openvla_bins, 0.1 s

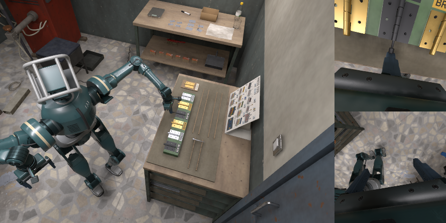R -577 294 957, -5 61 79, -60 62 -51, 110. L 29 2 1602, 18 65 74, -28 75 -59, 0. Base. Camera 1317, 5 -61 -79

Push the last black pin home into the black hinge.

128 128 128 128 128 128 255 132 129 128 128 128 128 0 128 128 128
